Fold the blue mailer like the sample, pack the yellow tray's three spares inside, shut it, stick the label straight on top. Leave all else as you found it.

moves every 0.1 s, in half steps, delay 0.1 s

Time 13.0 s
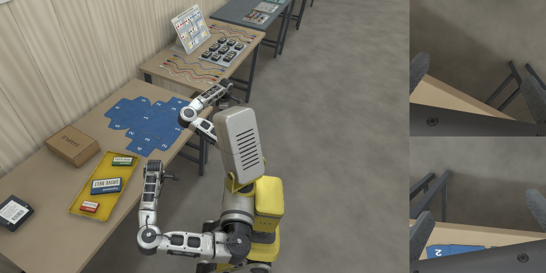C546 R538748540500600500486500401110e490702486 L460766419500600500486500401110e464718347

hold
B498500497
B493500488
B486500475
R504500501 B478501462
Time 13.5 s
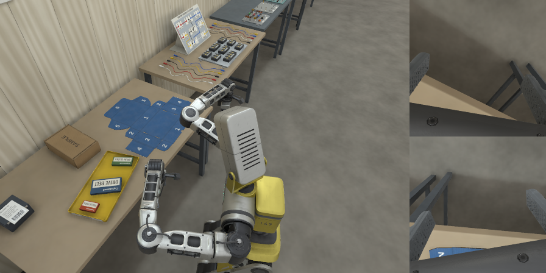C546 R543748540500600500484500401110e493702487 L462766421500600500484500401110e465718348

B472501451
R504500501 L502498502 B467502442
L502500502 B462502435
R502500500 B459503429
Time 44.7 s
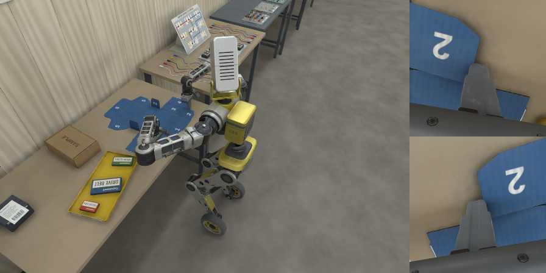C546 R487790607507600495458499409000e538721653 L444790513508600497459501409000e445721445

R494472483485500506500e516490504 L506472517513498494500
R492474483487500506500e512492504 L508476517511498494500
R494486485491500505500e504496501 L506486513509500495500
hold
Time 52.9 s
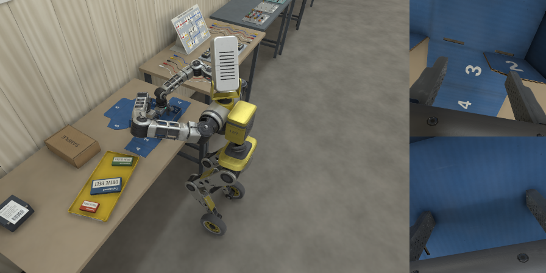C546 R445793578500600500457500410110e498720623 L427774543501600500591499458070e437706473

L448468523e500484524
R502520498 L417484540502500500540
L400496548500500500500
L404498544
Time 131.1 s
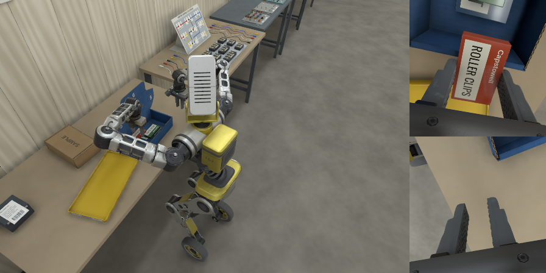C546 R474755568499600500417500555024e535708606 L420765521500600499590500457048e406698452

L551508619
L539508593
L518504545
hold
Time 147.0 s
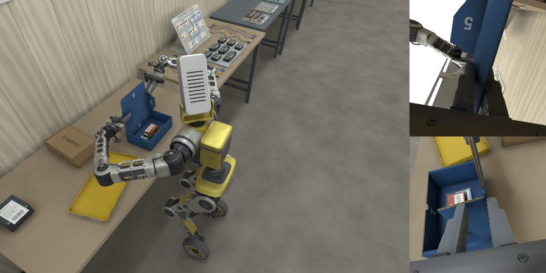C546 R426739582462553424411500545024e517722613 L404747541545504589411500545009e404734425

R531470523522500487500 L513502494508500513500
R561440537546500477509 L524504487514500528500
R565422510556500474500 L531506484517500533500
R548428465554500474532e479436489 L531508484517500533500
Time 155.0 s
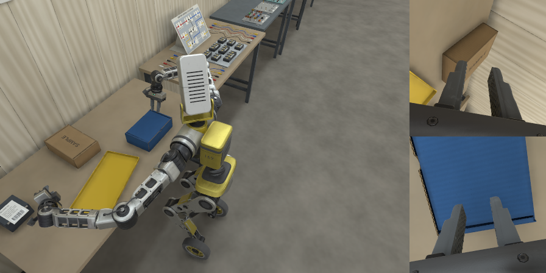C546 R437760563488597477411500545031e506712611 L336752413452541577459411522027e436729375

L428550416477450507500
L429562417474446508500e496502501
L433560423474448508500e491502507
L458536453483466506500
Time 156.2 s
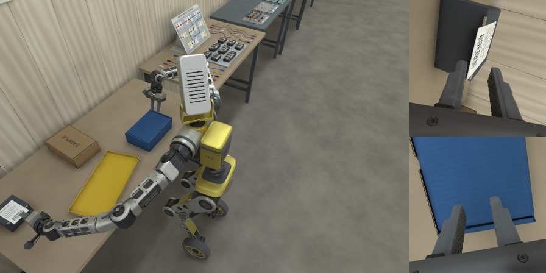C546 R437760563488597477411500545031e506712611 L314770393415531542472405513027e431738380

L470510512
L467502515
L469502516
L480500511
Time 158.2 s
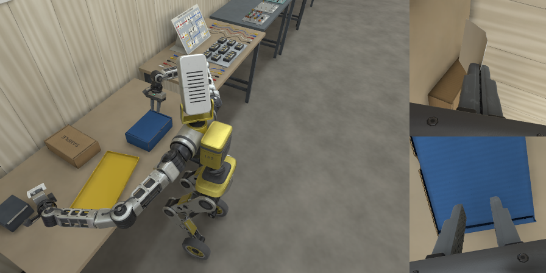C546 R437760563488597477411500545031e506712611 L327756418436529571481404521000e433733377

L575498594500530500500
L575498596500532500500
L575500594500532500500
L577498594500530500500
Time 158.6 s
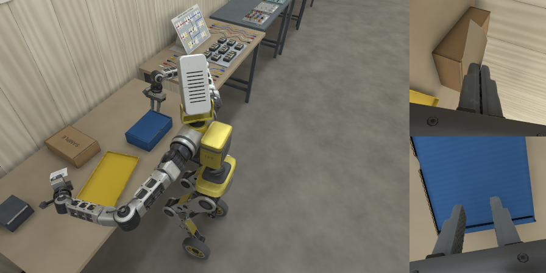C546 R437760563488597477411500545031e506712611 L342755436451529582485404525000e438730374

R500500500500502500500 L577498592498530500500
L575498592498530500500
L575498594500530500500
L575498594500530500500
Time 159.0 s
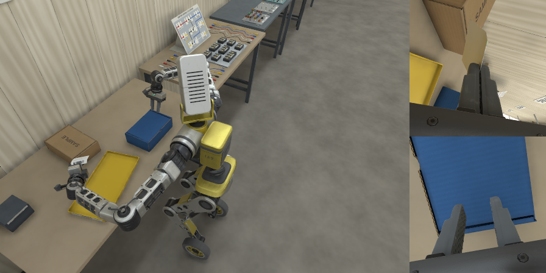C546 R437760563488597477411500545031e506712611 L360755459473530591492405529000e438730373

L575498594500530500500
L575498592500530500500e470512522
L575500592498530500500
R500500498 L575498592498530500500
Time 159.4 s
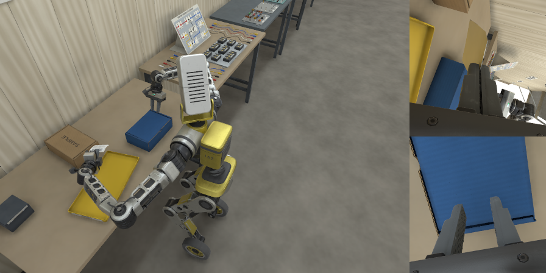C546 R437760563488597477411500545031e506712611 L377754479494530595499405530000e433733377

L575500592500530498500
L575500592500528498500
L575502594500526500500
L575504594500524500500
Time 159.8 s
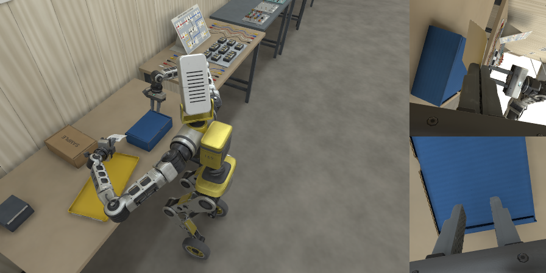C546 R437760563488597477411500545031e506712611 L391755497513531594504405530000e425738385

L575508592500524500500
L575510592500522500500e455512570
L575510592500522500500
L575510592500522500500
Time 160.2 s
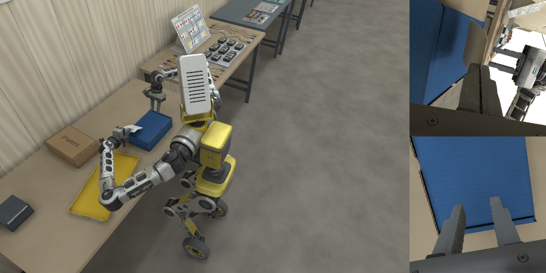C546 R437760563488597477411500545031e506712611 L410756520531531590510405529000e415742400

L575510592500522500500
L560508574500516500500
L531504537500508500500
hold
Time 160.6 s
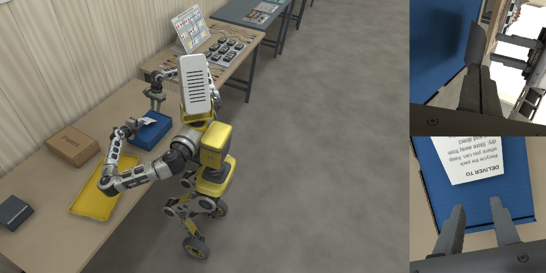C546 R437760563488597477411500545031e506712611 L424758538544531584514405527000e407744418

hold
hold
hold
hold
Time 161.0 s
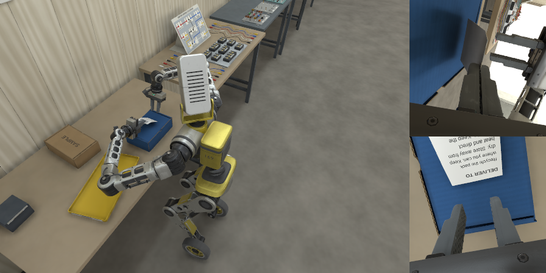C546 R437760563488597477411500545031e506712611 L424758538544531584514405527000e407744419

hold
hold
R494510489 L502516498
R489522478 L505534497
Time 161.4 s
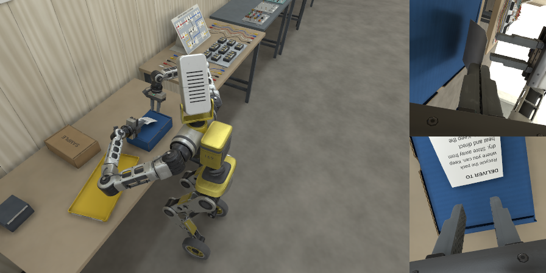C546 R437760563488597477411500545031e506712611 L424758538544531585514405527000e407744419

R486526474 L503538496
R485524476 L502534498
R487526476 L502528498
R489528476 L502524500
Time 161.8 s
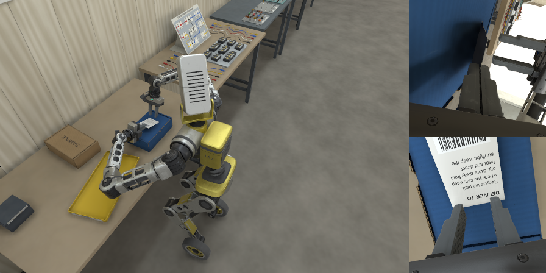C546 R434765557488597477411500545031e501713609 L425766537544531584514405527000e408748419

R492530485 L500514500
R497536495
R500532500
R500524500 L500498500
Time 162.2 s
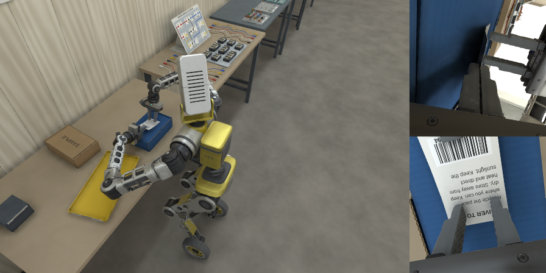C546 R432773554488597477411500545031e497715609 L425769537544531585514405527000e409750419

R500514502 L500496500
L498494500500500500510
hold
hold
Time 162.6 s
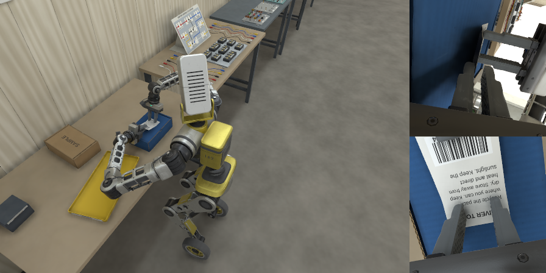C546 R432773554487596477411499545030e498716609 L425768537543531585514405527010e409750419

hold
L498500498
L490494482
L481486463
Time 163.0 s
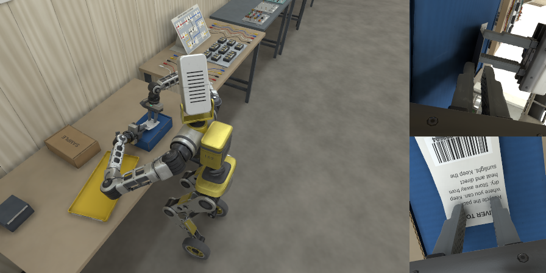C546 R432773554487596477411499545030e498716609 L425768536544531585514405527010e409750418

R502512500 L474472444
L476458430
L478444420
L480440420
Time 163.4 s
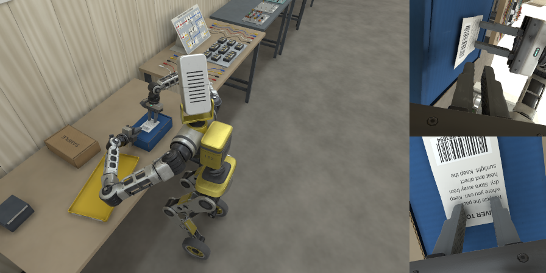C546 R432773554487596477411499545030e498716609 L420760523543531585514405527010e412747408

L487462450
L494488485
L498500502
hold
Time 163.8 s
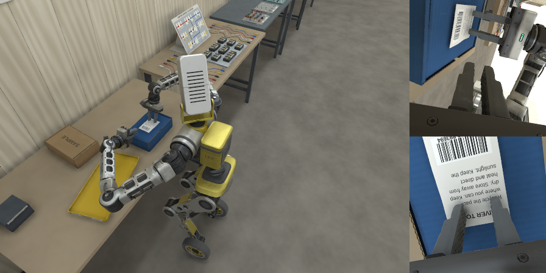C546 R432773554487596477411499545030e498716609 L418754514543531585514405527010e415742399

hold
hold
L498502502
L497502504
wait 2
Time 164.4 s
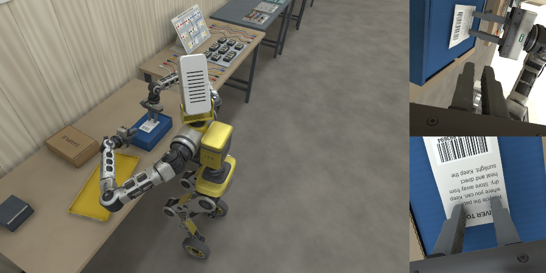C546 R432773554487596477411499545030e498716609 L418754514544531585514405527010e415742399

hold
R497498491 L501492480496494501500
R491486480e481484491 L502482458491490503505
R481488463 L504476448491488503500
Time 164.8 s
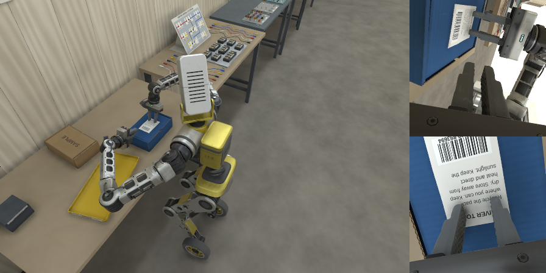C546 R432773554488597477411499546031e497716609 L418753513542532585514405529010e416741397

R478502456 L505476450491488503513
R484516471 L505478452491488505500
R495518491 L505478454491490503510
R500512500 L504486472496494501500
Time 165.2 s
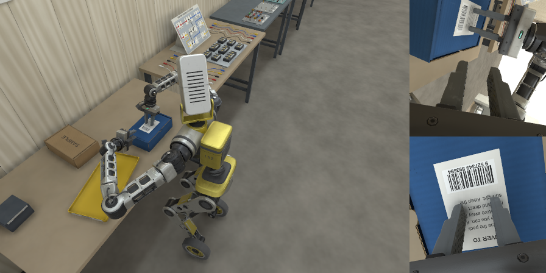C546 R428773546488597477411500545031e490714605 L418748502533539586514408536025e423734386

R500510498 L501498492498498500505
R496498489 L498502500500500500500
R491486478
R481488463
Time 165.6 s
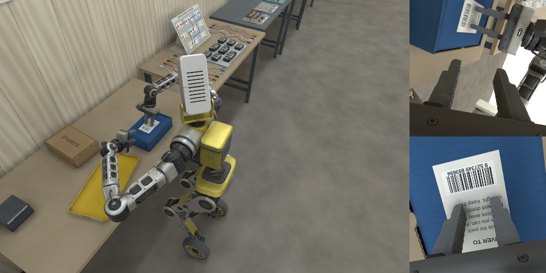C546 R428773546488597477411500546031e489714605 L419746498530541586513409539040e426732383

R478502456
R484516469
R495520491
hold
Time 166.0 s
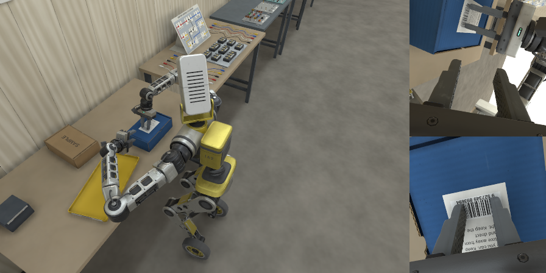C546 R424773538488597477411500545031e482713601 L419746498530541586513409538040e426732383

R502508502
R505482509
R511450518
R527426538e546468519
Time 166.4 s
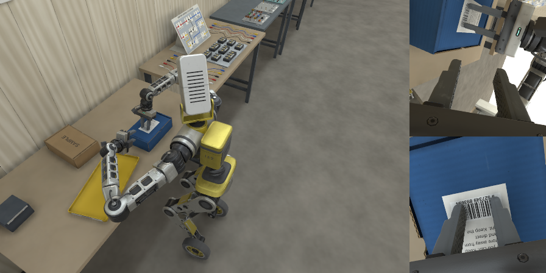C546 R424772538488597477411500545031e482713601 L419746498530541586513409538040e426732383

R544426557e569470528
R564442570
R578460576500500498505
R583470581
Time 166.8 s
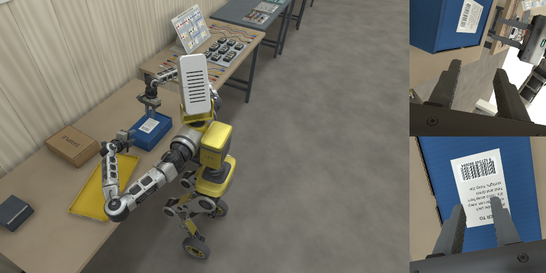C546 R433757550488596477411500546031e496708607 L419746498530540586513409538040e426732383

R583472581500500500515
R583470581
R578472574
R548484546
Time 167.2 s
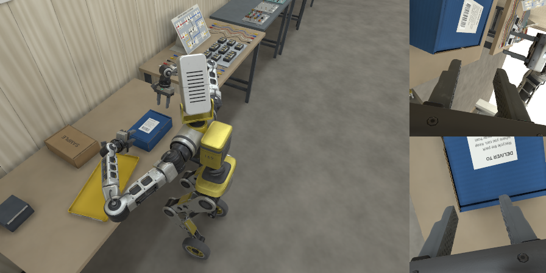C546 R451751567487596476411499546051e521713612 L419746498530540586513409538040e426732383

R518496517
hold
hold
hold
